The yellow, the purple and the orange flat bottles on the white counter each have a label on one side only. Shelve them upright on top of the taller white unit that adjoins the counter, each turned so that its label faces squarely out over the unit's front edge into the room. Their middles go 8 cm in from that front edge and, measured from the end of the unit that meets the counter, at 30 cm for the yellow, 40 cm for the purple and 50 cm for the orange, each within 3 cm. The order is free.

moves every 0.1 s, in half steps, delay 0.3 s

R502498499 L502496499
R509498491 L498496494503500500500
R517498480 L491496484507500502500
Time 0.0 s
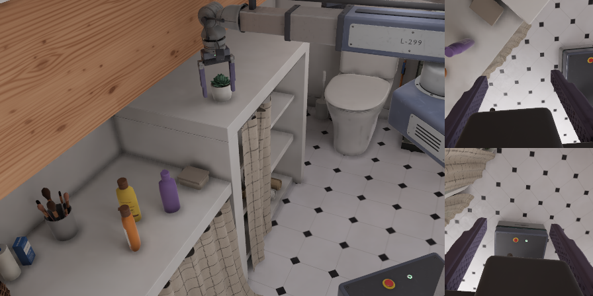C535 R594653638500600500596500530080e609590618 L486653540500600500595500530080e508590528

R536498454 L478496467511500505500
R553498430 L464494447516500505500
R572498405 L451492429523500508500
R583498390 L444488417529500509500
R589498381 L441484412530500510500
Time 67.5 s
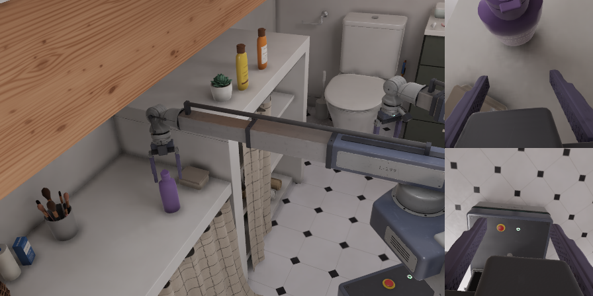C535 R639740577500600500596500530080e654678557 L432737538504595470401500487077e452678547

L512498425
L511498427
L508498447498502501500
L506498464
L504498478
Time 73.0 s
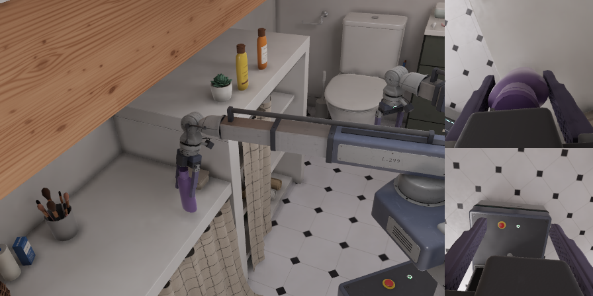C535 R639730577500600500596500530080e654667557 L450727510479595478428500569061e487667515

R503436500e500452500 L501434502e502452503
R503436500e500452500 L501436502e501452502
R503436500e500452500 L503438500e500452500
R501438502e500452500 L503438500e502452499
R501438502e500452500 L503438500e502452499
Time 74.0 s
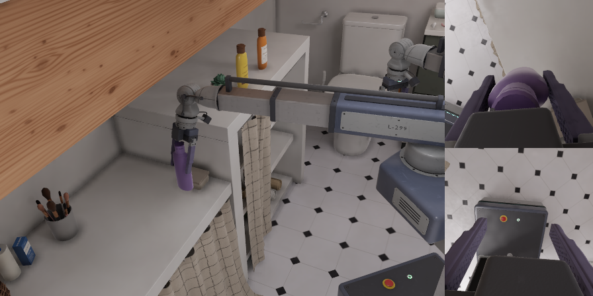C535 R639705577500600500596500530080e654642557 L450702510478595477428500569061e488642516

R503436500e500452500 L503436500e500452500
R501436502e500452500 L502436499e503452500
R503438500e500452500 L502438499e502452499
R503438500e500452500 L503438500e500452500
R503442500e500452500 L503442500e499452498
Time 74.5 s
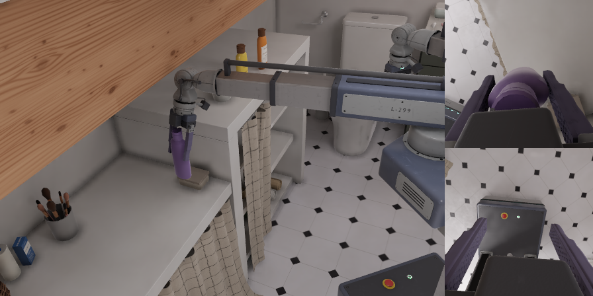C535 R639692577500600500596500530080e654629557 L450689510478595476428500569061e488629516

R501450502e500452500 L503450500e496452495
R503464500e500464500 L503462500e496464495
R502480499e500482500 L503478500e499482498
hold
hold
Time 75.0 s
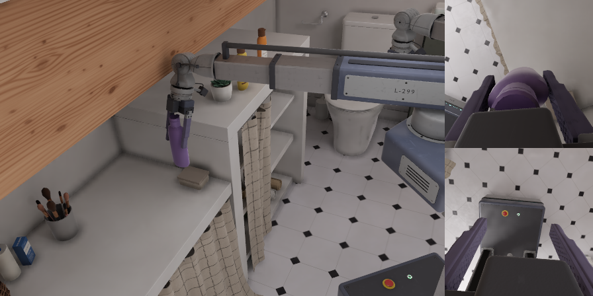C535 R639680577500600500596500530080e654617557 L450677510478595477428500569061e488617515

hold
L508488507493500508500
L516480515485502516500
L534470532478508521500
L548468549479514523500
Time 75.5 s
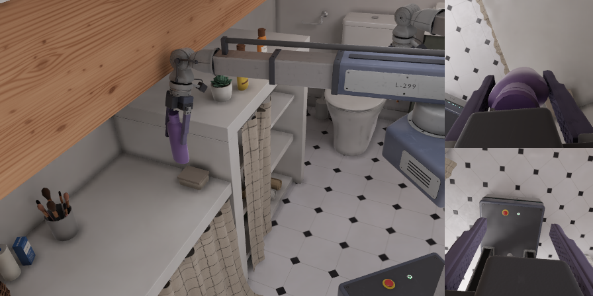C535 R639677577500600500596500530080e654615557 L450674510478595477428500569061e487615515

L569472574486524518500
L581482594491532511500
L589490611495538504500
L586494621498538501500
L585498626500538500500
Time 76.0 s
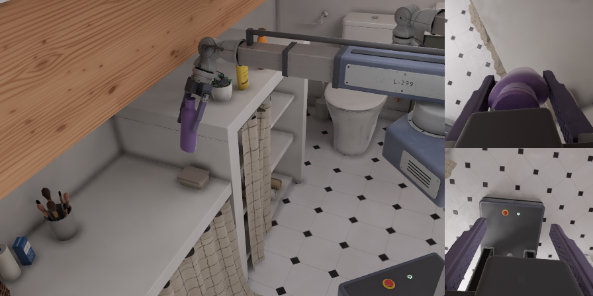C535 R639677577500600500596500530080e654615557 L459669519462586467434500576061e505615528

L580498627502538499500
L580498630502538499500
L580498630500538500500
L581498629500536500500
L583498628500536500500
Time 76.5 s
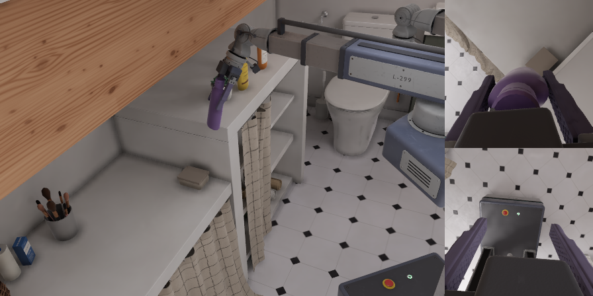C535 R639677577500600500596500530080e654615557 L482668552451585481465500594061e529615545

L585498626502538499500
L586498625502538499500
L587498627502538499500
L589498628500538500500
L583496628500536500500
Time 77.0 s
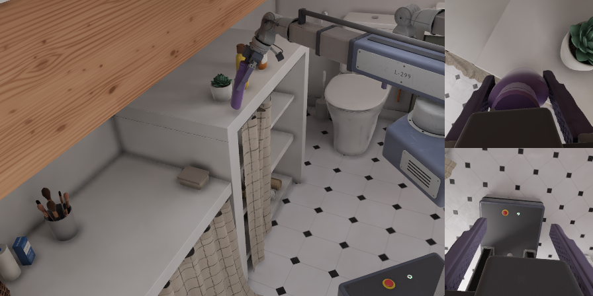C535 R639677577500600500596500530080e654615557 L502668584447585498497500600061e548615563

L577496629500536500500
L567498637502536499500
L551498641502536499500
L519500642500538497500
L487502638498540497500
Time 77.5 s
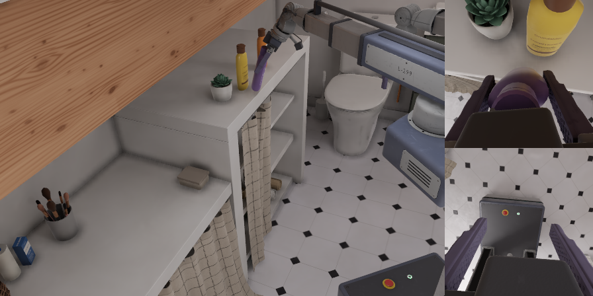C535 R639677577500600500596500530080e654615557 L521668613449585513525501597061e564615583

L462512607493536488500
L450518574489526481500
L459520539487514479500
L474514522488506484500
L487510509489504485500
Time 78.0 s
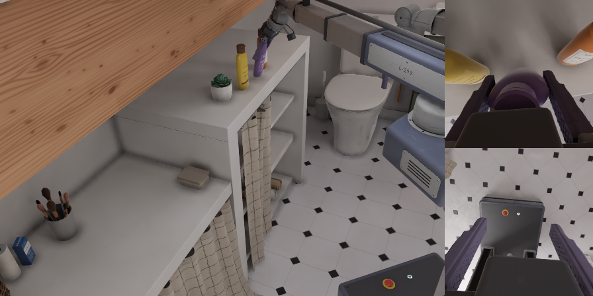C535 R639677577500600500596500530080e654615557 L522670648461588526556500583061e560615607

L489508505491502487500
L494504502494500492500
hold
L502496499
L502496499500500500500
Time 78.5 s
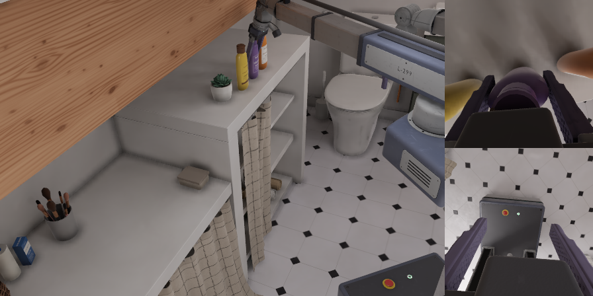C535 R639677577500600500596500529080e654615557 L516674653475595519560500580061e544615618

hold
L502498499500500500517
hold
hold
hold
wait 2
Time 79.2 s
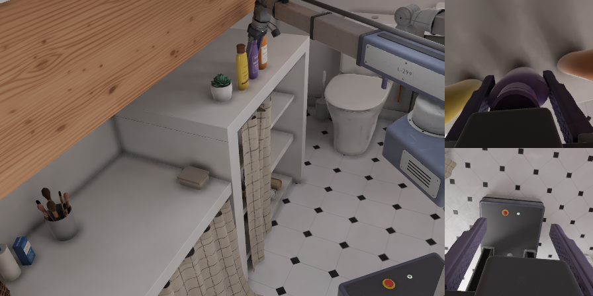C535 R639677577500600500596500530080e654615557 L516674653475595519560500580061e543615619

L503498498
L508498494
L518498487
L528498477
L545498467
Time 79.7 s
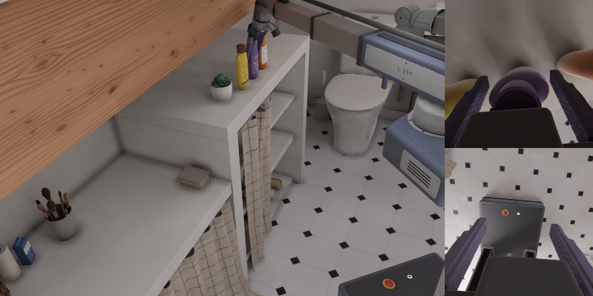C535 R639677577500600500596500530080e654615557 L516674653475595519560500580078e543615619

L564498456
L584498456
L602498463
L597498477
L571498485
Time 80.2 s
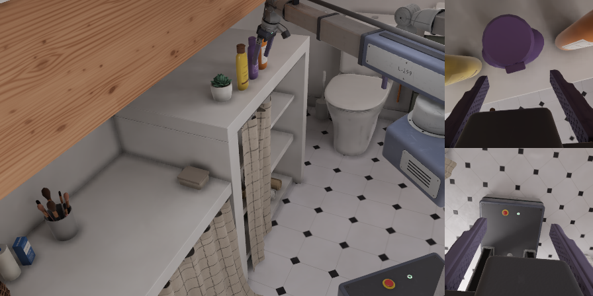C535 R639677577500600500596500530080e654615557 L527674646475595519560500580078e551615613

L540500493
L518500497
hold
hold
hold
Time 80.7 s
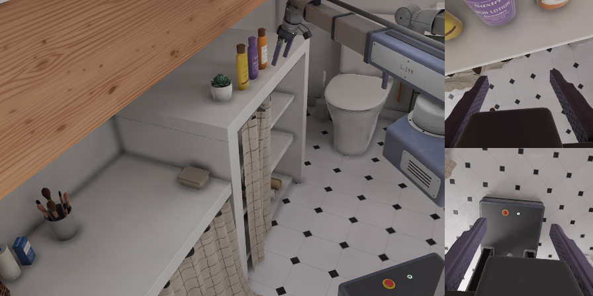C535 R639677577500600500596500530080e654615557 L545674641475595519560500580078e569615606

L502498499
hold
hold
hold
hold
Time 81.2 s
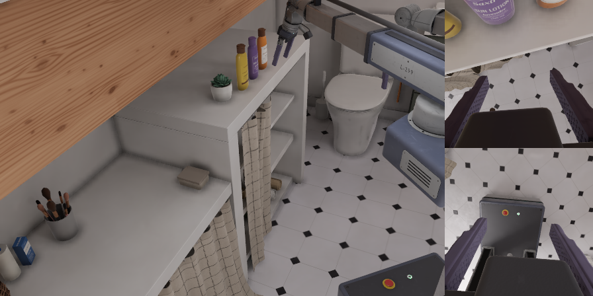C535 R639677577500600500596500529080e654615557 L545674641475595519560500580078e569615606

hold
hold
hold
hold
hold
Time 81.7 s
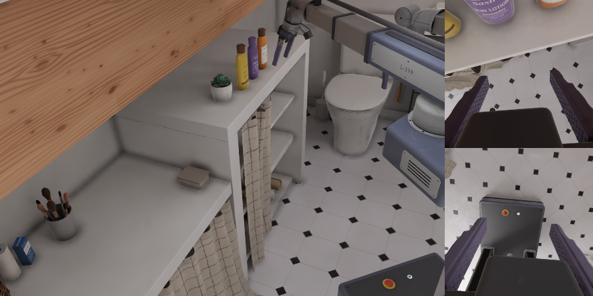C535 R639677577500600500596500529080e654615557 L545674641475595519560500580078e569615606

done
